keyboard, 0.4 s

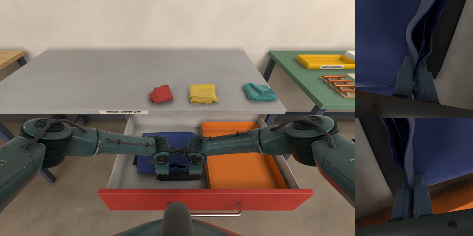R 66 652 395, 0 96 27, 0 -27 96, 4. L -54 651 394, 2 96 26, 0 26 -96, 6. Base. Head 0 43. Camera 711, 0 68 73, 100 0 0

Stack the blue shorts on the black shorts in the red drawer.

R> f11 s7 k1 x4 L> d1 f11 s6 k1
